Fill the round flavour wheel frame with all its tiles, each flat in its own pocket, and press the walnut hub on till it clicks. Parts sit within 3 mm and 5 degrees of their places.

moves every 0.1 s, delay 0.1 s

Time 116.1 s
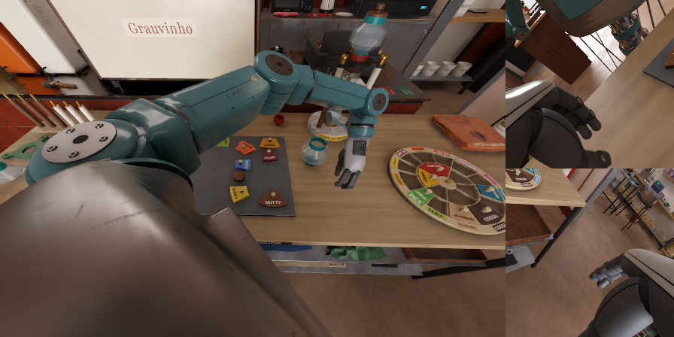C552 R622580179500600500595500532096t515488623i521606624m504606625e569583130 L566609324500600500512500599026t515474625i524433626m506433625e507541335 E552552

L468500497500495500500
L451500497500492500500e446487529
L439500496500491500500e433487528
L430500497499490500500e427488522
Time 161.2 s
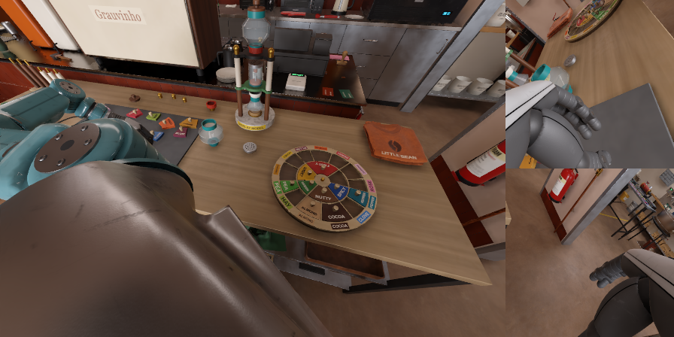C552 R622580179500600500595500532096t515488623i521606624m504606625e569583130 L393610361501600500402501479026t515474624i524432625m506433625e388549293 E552552

L468513513500488501500
L482513508501493501500
L492511505
L497507502
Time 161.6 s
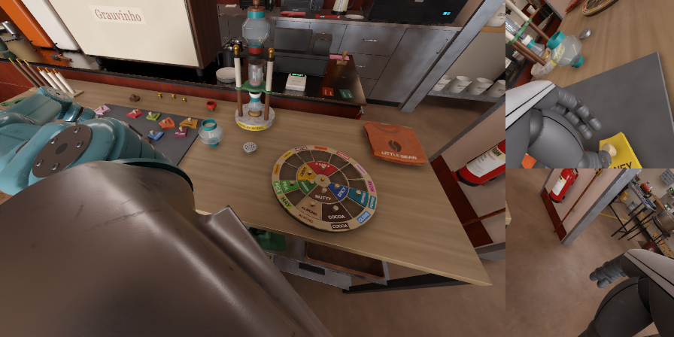C552 R622580179500600500595500532096t515488623i521606624m504606625e569583130 L381615365501600500407501464026t515474624i524432625m506433625e391552301 E552552

L499503501500500501500
hold
hold
L501505500t500498500i500503500m500503500
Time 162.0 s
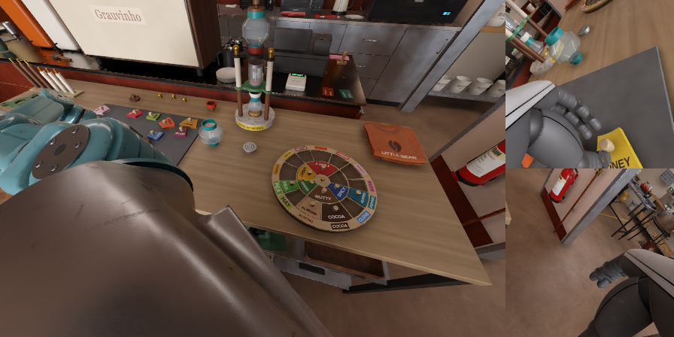C552 R622580179500600500595500532096t515488623i521606624m504606625e569583130 L381616365500600500407500464026t515474624i524432625m506433625e392553302 E552552

L502511500t500493500i500508500m500508500
L501514500t500496500i500504500m500502500
L500512500t500496499i500502499m500502499
L500507500t499500500i500502500m500502500
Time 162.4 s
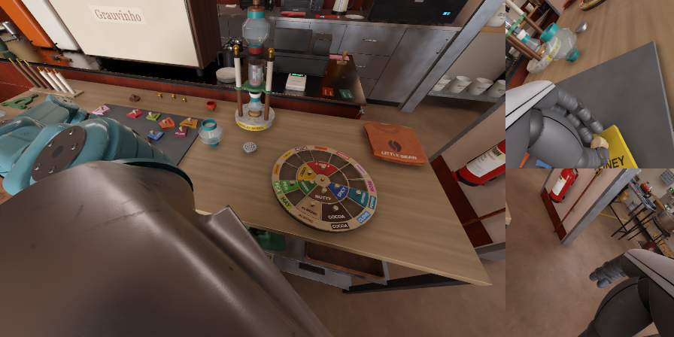C552 R622580179500600500595500532096t515488623i521606624m504606625e569583130 L381621365500600500407500464017t515469624i524438625m506437625e392555302 E552552

Lt500498500i500504500m500504500
Lt500498501m500504501
Lt500497501i500504500m500504500
Lt500496500
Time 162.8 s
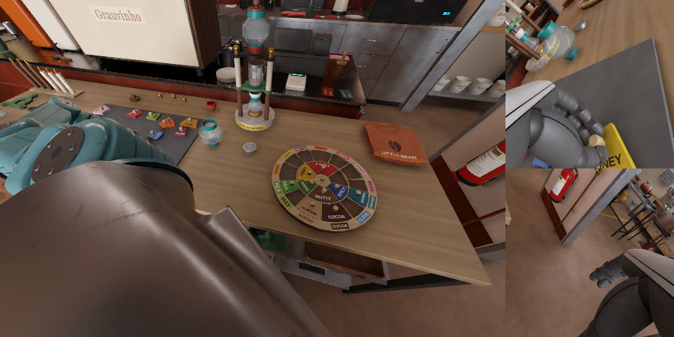C552 R622580179500600500595500532096t515488623i521606624m504606625e569583130 L381622365500600500407500464011t515467624i524441625m506441626e393556303 E552552

Lt500499499i500500499m500501499
Lt500495498i499502499m500502499
L500496500t501493498i499503499m500503499
L501490500m500503499
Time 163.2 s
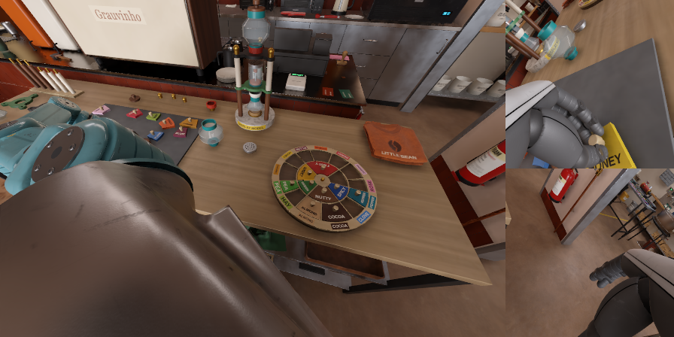C552 R622580179500600500595500532096t515488623i521606624m504606625e569583130 L381622365500600500407500464009t515466624i524442625m506442625e393556303 E552552

L505483498500501500500
L511478495500503500500t500494498i499504498m500504498
L523476490500507500500
L536477485500510500500i500504499
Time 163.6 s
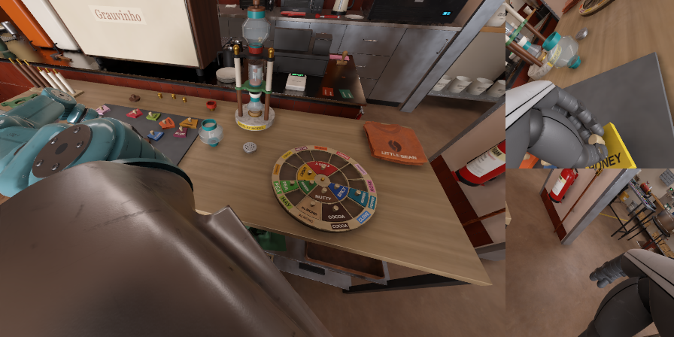C552 R622580179500600500595500531096t515488623i521606624m504606625e569583130 L385614364500600500406500467008t515465624i523443625m506443625e391553299 E552552

L550482481500513500500
L560488478499516499500
L567494478499517499500
L569498480500517499500
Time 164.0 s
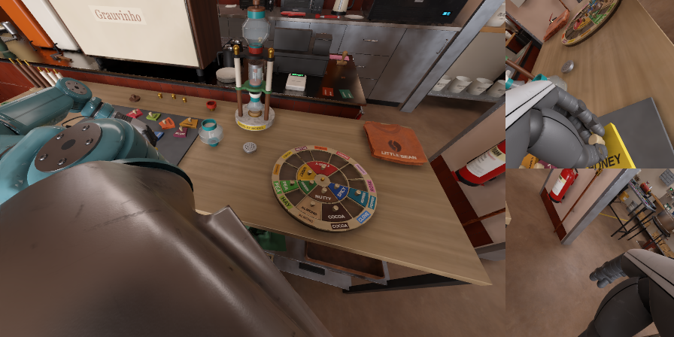C552 R621580179500600500595500531096t515488623i521606624m504606625e569583130 L407607356499600500401499487007t515465624i524443625m506443625e387548288 E552552

L570500481500517499500
L571501484499516499500
L572501487499515499500
L573500489500514499500
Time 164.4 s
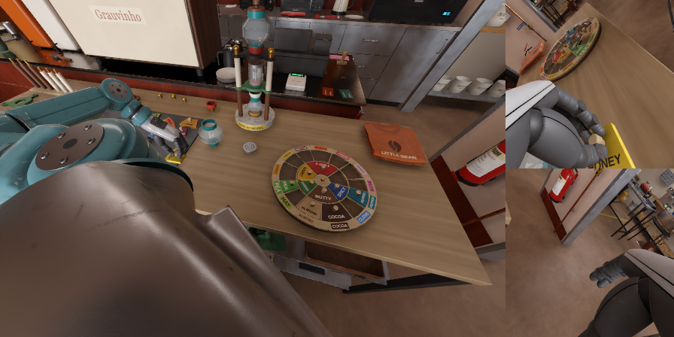C552 R622580179500600500595500531096t515488623i521606624m504606625e569583130 L436607348499600500401499511007t515465624i524443625m506443625e387547288 E552552

L573500492500513499500
L573500494500512499500
L573500497500511499500
L573500500500510499500
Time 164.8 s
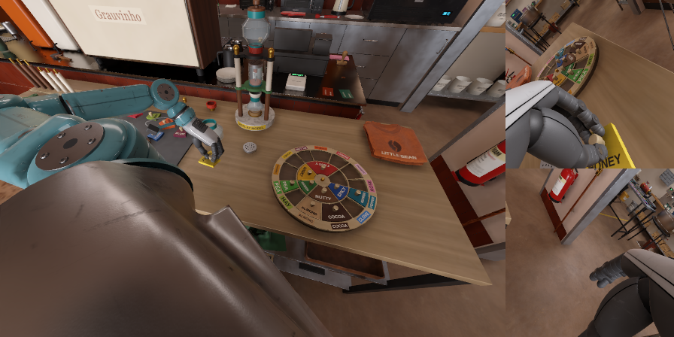C552 R622580179500600500595500531096t515488623i521606624m504606625e569583130 L467607345499600500404499529007t515465624i524443625m506443625e392545305 E552552

L573500503500509499500
L573500505500508499500
L573500508500507499500
L573501510500507500500
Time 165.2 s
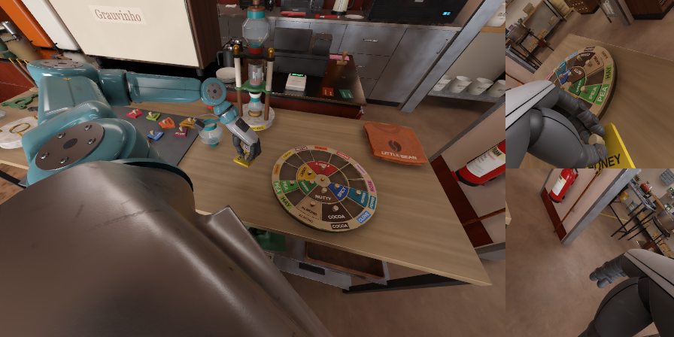C552 R622580179500600500595500531096t515488623i521606624m504606625e569583130 L497607346500600500409500541007t515465624i524443625m506443625e410542331 E552552

L572501513501506500500e571487539
L571502515501505499500e571489529
L564506516501503499500e568496520
L555512514501502499500e560503512
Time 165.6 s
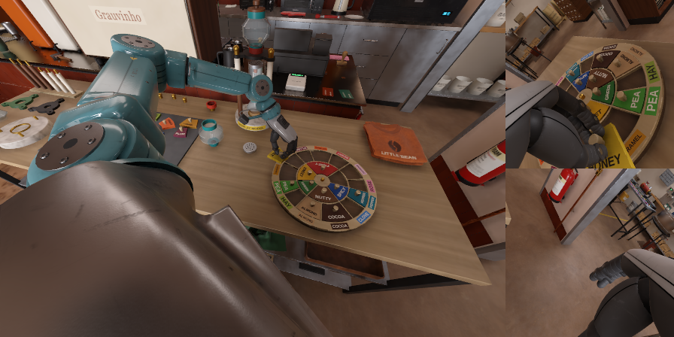C552 R622580179500600500595500531096t515488623i521606624m504606625e569583130 L527608351500600499413500549007t515465624i524443625m506443625e439537348 E552552

L540515512501501499500
L525516509501501499500
L512514505
L505510502
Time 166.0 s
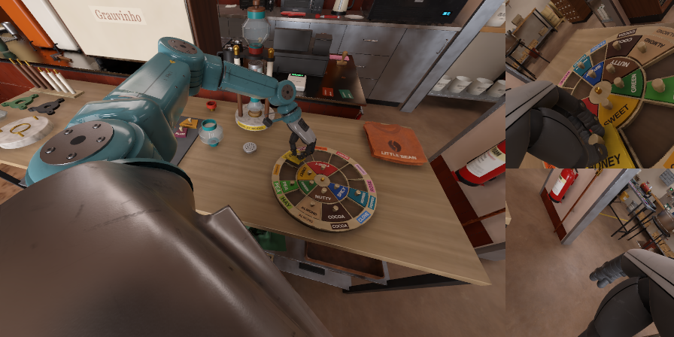C552 R622580179500600500595500532096t515488623i521606624m504606625e569583130 L542615354500600500414500551007t515465624i524443625m506443625e459540351 E552552

L501505501
hold
L500500501
hold
L500501500
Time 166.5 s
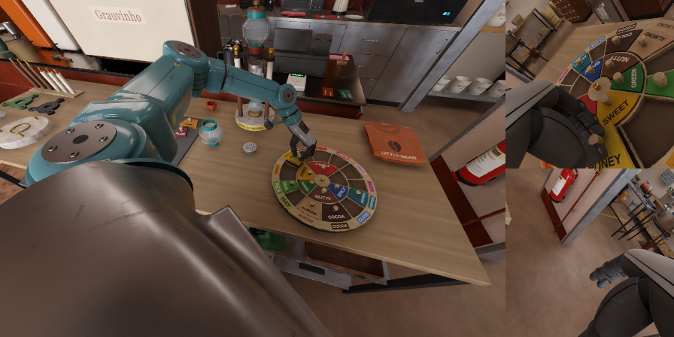C552 R622580179500600500595500532096t515488623i521606624m504606625e569583130 L542617355500600500414500551007t515465624i524443625m506443625e460541351 E552552

L500504500
L500506500
L500507500
L500506500
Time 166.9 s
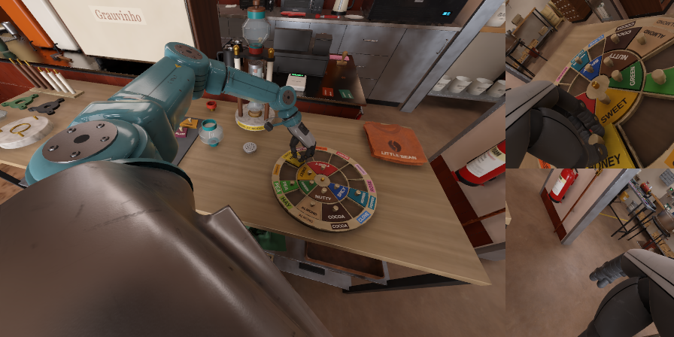C552 R622580179500600500595500532096t515488623i521606624m504606625e569583130 L542618355500600500414500551007t515465624i524443625m506443625e461542351 E552552

L500506500
L500506500t501493498m500503499
L500504500
L500502500
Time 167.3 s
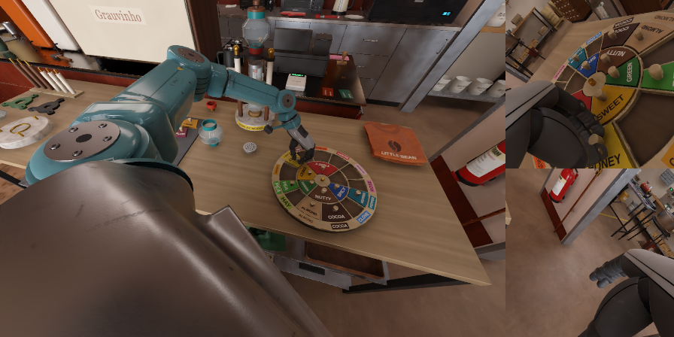C552 R622580179500600500595500532096t515488623i521606624m504606625e569583130 L542621355500600500414500551007t515465624i524443625m506443625e461543351 E552552

hold
hold
hold
Lt501497499i499502499m500501499
Lt499500500i500501500m500501500
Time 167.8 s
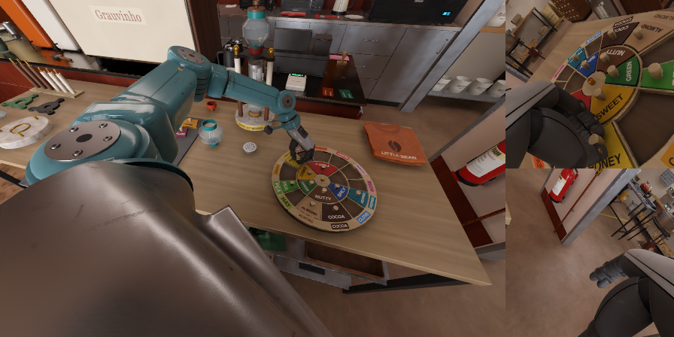C552 R622580179500600500595500532096t515488623i521606624m504606625e569583130 L542621355500600500414500551007t516465624i524443625m506443625e461544351 E552552

Lt500501500i500499500m500499500
Lt500501500i500498500m500498500
Lt500502500i500497500m500497500
Lt500503500i500497500m500497500
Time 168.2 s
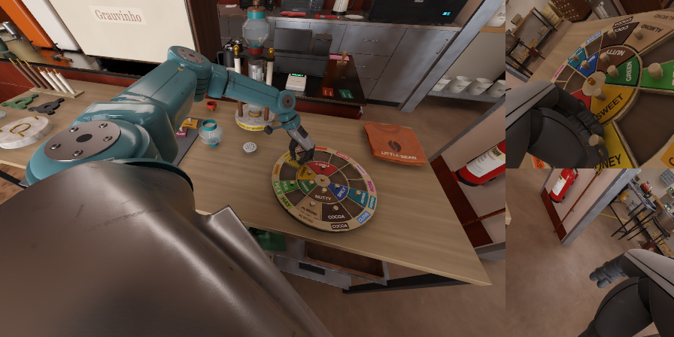C552 R622580179500600500595500532096t515488623i521606624m504606625e569583130 L542621355500600500414500551011t515467624i524441625m506442625e461544351 E552552

Lt500507500i500492500m500492500
Lt500505500
hold
hold
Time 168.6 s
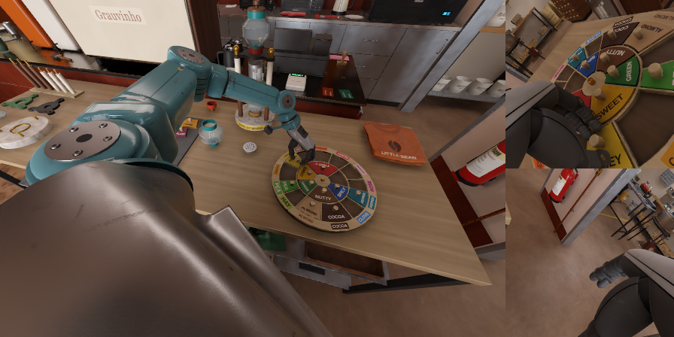C552 R622580179500600500595500532096t515488623i521606624m504606625e569583130 L542621355500600500414500551024t515473624i524434625m507434625e461544351 E552552

hold
L500499500
L500496500
L500491500
L500483500
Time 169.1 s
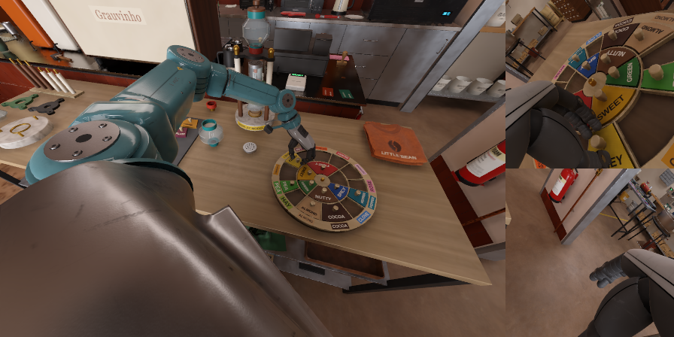C552 R622580179500600500595500532096t515488623i521606624m504606625e569583130 L542620355500600500414500551026t515473624i524433625m507433625e461543351 E552552

L500472500e493484500
L500462500e492480500
L500456499e493480500
L500455500e492482499
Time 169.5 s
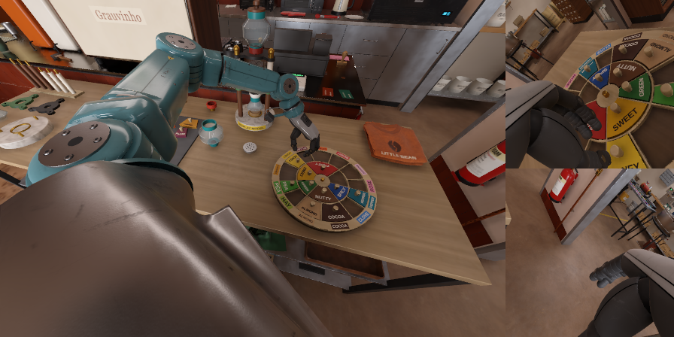C552 R622580179500600500595500532096t515488623i521606624m504606625e569583130 L542607355500600500414500551026t515474624i524433625m507433625e459538351 E552552

L500455500e495483499
L500459500
L500465500
L500474500
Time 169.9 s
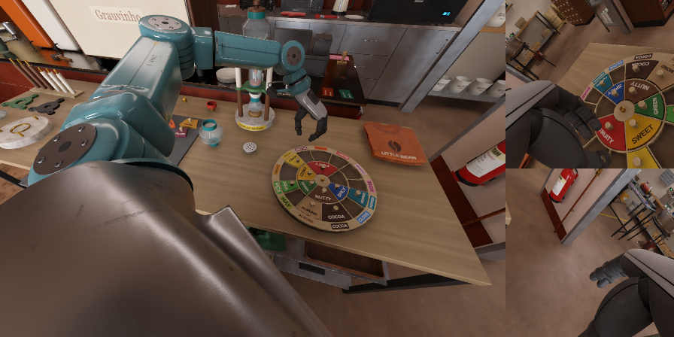C552 R622580179500600500595500532096t515488623i521606624m504606625e569583130 L542589355500600500414500551026t515474624i524433625m507433625e456530350 E552552

L500485500
L500494500
hold
hold
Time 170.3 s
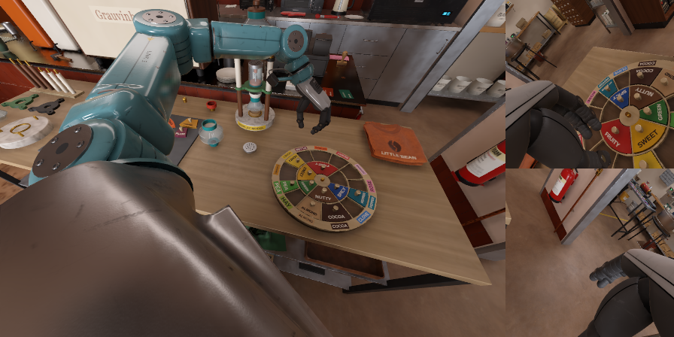C552 R622580179500600500595500532096t515488623i521606624m504606625e569583130 L542583355500600500414500550026t515474624i524433625m507433625e455528350 E552552

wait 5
L500500499 B498503500
B493510500
B486519500
B479528500
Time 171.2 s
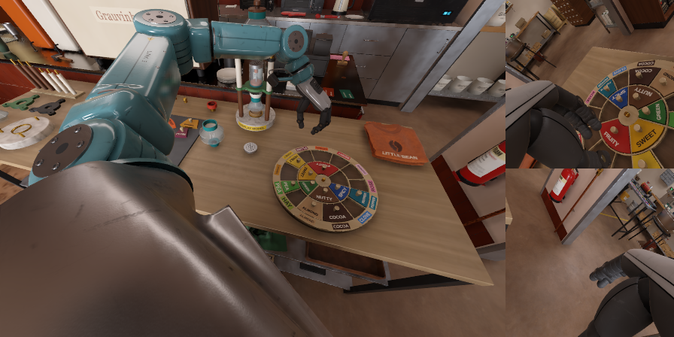C552 R621581179499600500595501532096t515488623i521606624m504606625e568583131 L542583355500600500414500551026t515473624i524433625m507433625e454528350 E552552

L498500501 B472537500
B468543500
B465547500
B463549500
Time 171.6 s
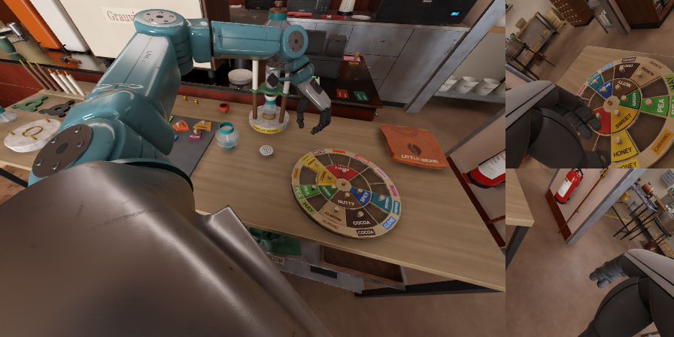C552 R622580179500600500595500532096t515488623i521606624m504606625e569583130 L542583355500600500414500551026t515474624i524433625m507433625e455528350 E552552

B463550500
B464548500
B467544500
B471539500
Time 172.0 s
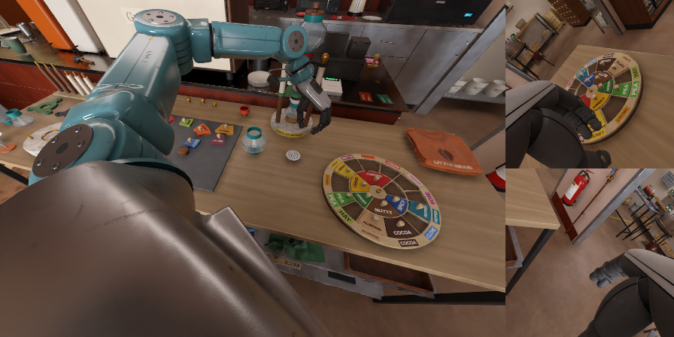C552 R622580179500600500595500532096t515488623i521606624m504606625e569583130 L543583355500600500414500551026t515474624i524433625m507433625e455528350 E552552

B477532500
B483523500
B490513500
hold
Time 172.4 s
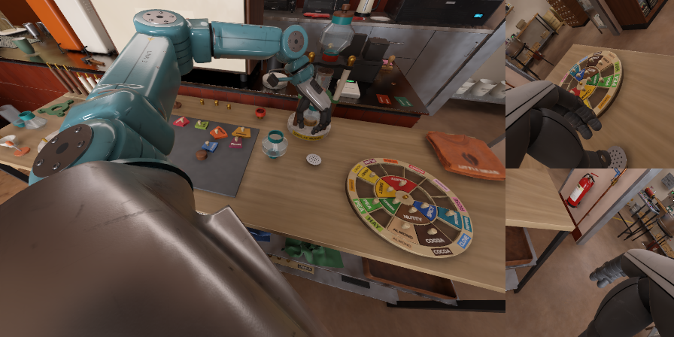C552 R622580179500600500595500531096t515488623i521606624m504606625e570583130 L543583355500600500414500551026t515474624i524433625m507433625e456528350 E552552

hold
hold
hold
hold
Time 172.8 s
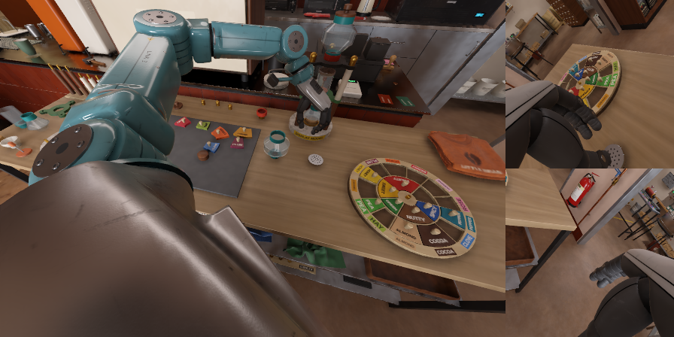C552 R621580179500600500595500531096t515488623i521606624m504606625e569583130 L542583355500600500414500551026t515474624i524433625m507433625e455528350 E552552

hold
hold
hold
hold
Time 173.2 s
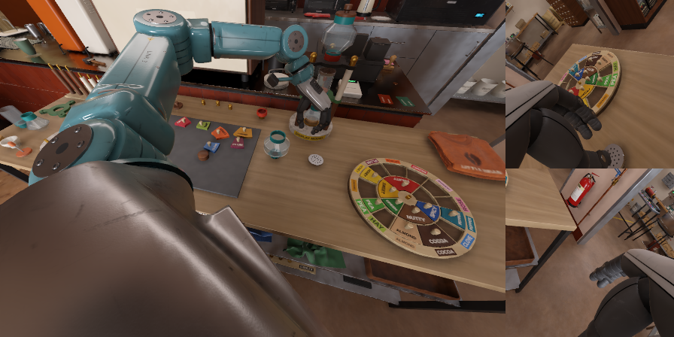C552 R622580179500600500595500532096t515488623i521606624m504606625e569583130 L542583355500600500414500551026t515474624i524433625m507433625e455528350 E552552

L498500501500499500500
L495500503500497500500
L487500508500492500500
L477500513500486500500
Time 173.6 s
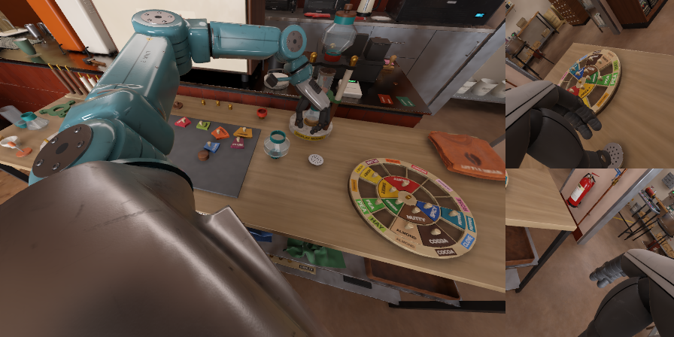C552 R622580179500600500595500532096t515488623i521606624m504606625e569583130 L541583355500600500413500549026t515474624i524433625m507433625e454528350 E552552

L465500519500479500500
L456500525500474500500
L451500528500471500500
L450500529500470500500
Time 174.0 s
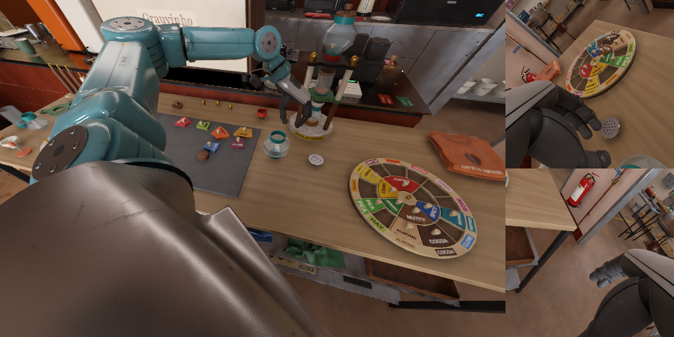C552 R622580179500600500595500532096t515488623i521606624m504606625e569583130 L528583363500600500402500522026t515474624i524433625m507433625e438531347 E552552

L449500529500469500500
L448500530500468500500
L448500530500469500500
L449500530500469500500e473516478
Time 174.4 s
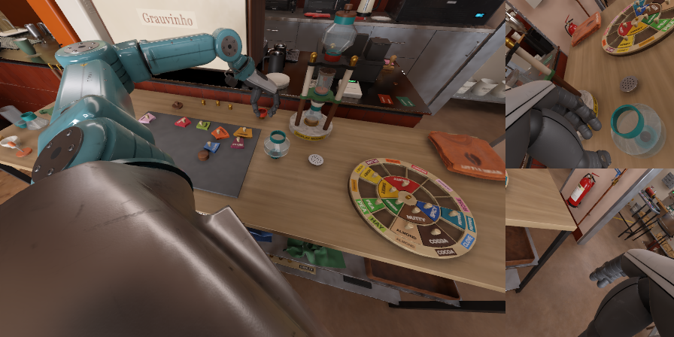C552 R622580179500600500595500532096t515488623i521606624m504606625e569583130 L506583376501600500403501477026t515474624i524433625m507433625e419538338 E552552

L449500529499469501500e478517480
L449500529500469501500
L449501530500469501500
L448503530500468500500
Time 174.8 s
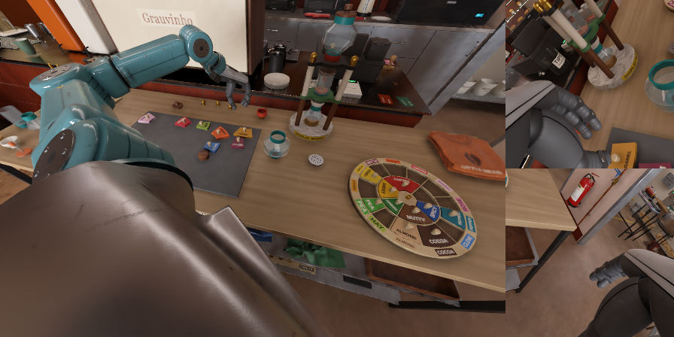C552 R622580179500600500595500532096t515488623i521606624m504606625e569583130 L484583388501600500423500436026t515474624i524433625m507433625e409545329 E552552

L448510530500468500500e491508489
L449519530500469501500e494507492
L450529530500469501500e496506494
L450536529500470501500
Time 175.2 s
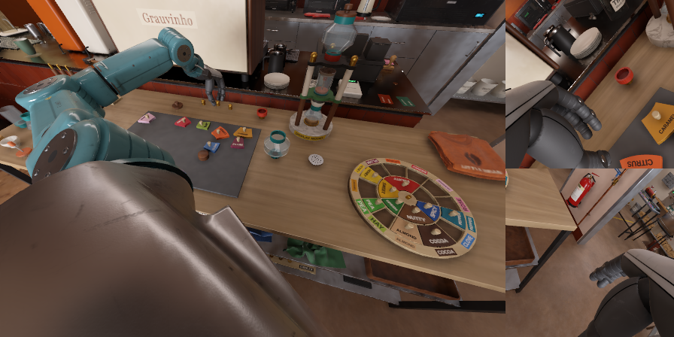C552 R622580179500600500595500532096t515488623i521606624m504606625e569583130 L462587401501600500461500408026t515474624i524433625m507433625e404548324 E552552

L454541526501473501500
L462543523501476501500
L473541517501483500500
L483536511501490500500
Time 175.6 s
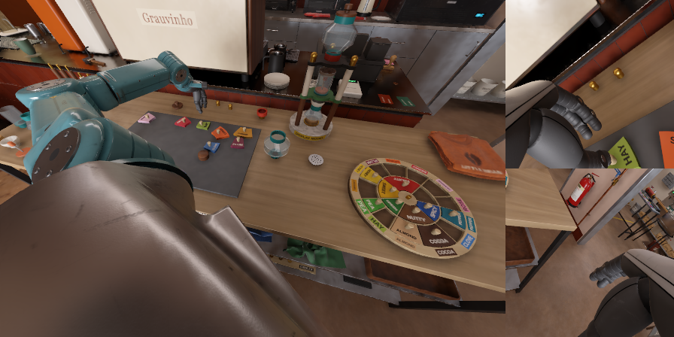C552 R622580179500600500595500532096t515488623i521606624m504606625e569583130 L442604412500600500501500400026t515474624i524433625m507433625e405548325 E552552

L492527505500495500500
L498518501
L500509500
L500503500
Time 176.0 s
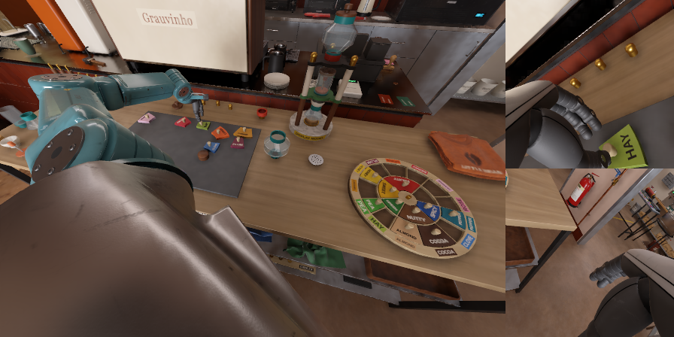C552 R622580179500600500595500532096t515488623i521606624m504606625e569583130 L438616415501600500511500401026t515474624i524433625m507433625e408546328 E552552

hold
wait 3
L502500500
hold
hold
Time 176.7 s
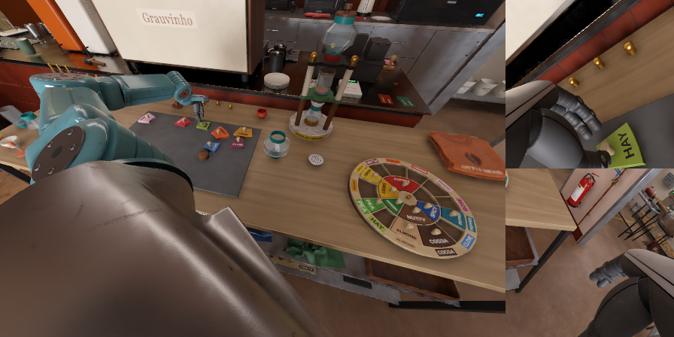C552 R622580179500600500595500532096t515488623i521606624m504606625e569583130 L438616415501600500510500401026t515474624i524433625m507433625e408546328 E552552

hold
L499505499t500495500i500505500m500505500e501496502
L498511498t500490500i500510500m500510500e502495503
L498513498t500497500i499501500m500501500e503496504
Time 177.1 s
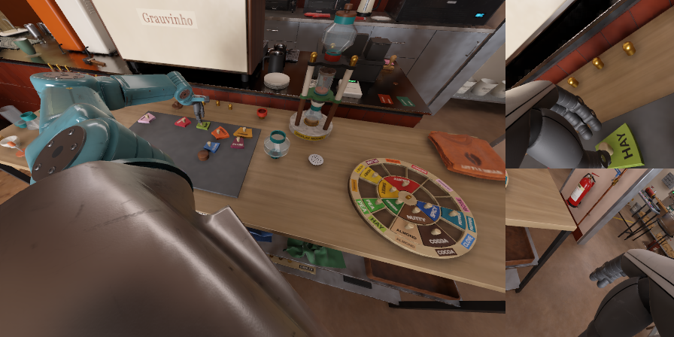C552 R622580179500600500595500532096t515488623i521606624m504606625e569583130 L438617415501600500510500401024t515473624i524434625m507434625e408545329 E552552

L499512499i499501500m500501500e504497504
L500508500t500497500i500504500m500504500
Lt500497500i500505500m500505500
Lt500496500i500504500m500504500
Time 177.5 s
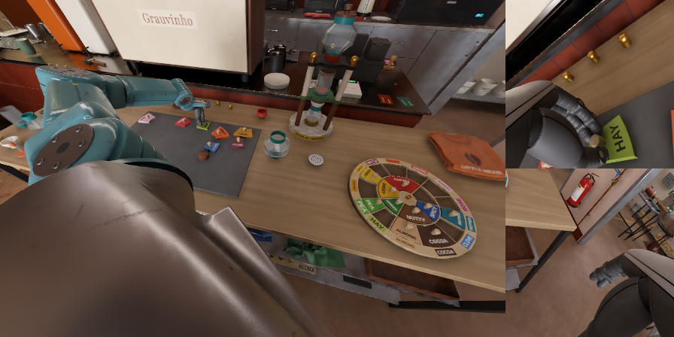C552 R622580179500600500595500532096t515488623i521606624m504606625e569583130 L438622414501600500510500401014t515468624i524439626m507439625e410544330 E552552

Lt500499499i500501499m500500499
Lt500495498i499502499m500502499
Lt501493498i499503499
L500499500m500503499
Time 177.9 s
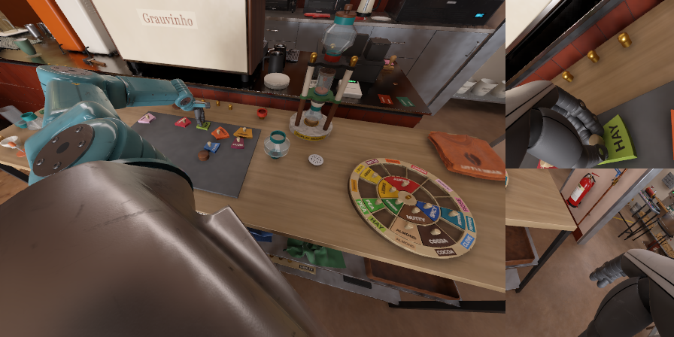C552 R622580179500600500595500532096t515488623i521606624m504606625e569583130 L437622414501600500510500401009t515466624i524442625m507442625e410544330 E552552

L500495500
L501491499i499504499m499504499
L502484496500502501500e493496495
L504478491500505501500e489499489
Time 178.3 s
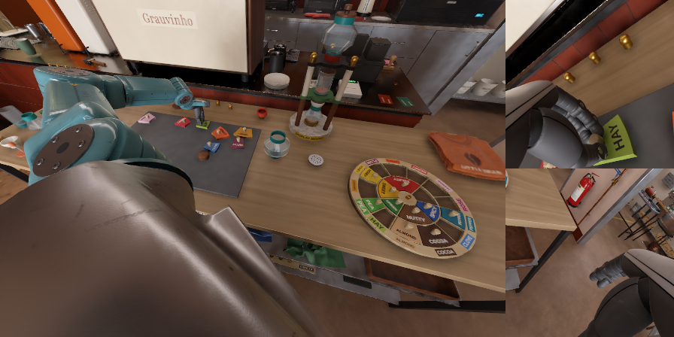C552 R622580179500600500595500532096t515488623i521606624m504606625e569583130 L438621414501600500510500401008t516465624i524442625m507442625e409545330 E552552

L509476481500511500500e482502481
L515476471500518499500e479503476
L521482460500524500500e477502471
L526488452500529500500t500494499m500502499e479503471
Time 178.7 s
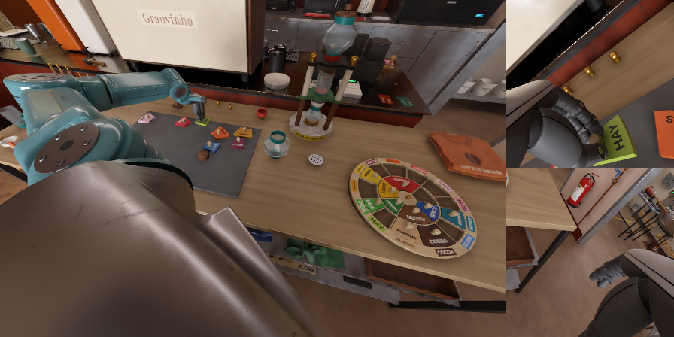C552 R622580179500600500595500532096t515488623i521606624m504606625e569583130 L441611407500600500495500400008t516465624i523442626m506443625e402544322 E552552

Re500501500 L530494448499531500500e483500473
L532498448499532500500e488498479
L535501448499532500500e491497484
L537501448499532499500e495496490
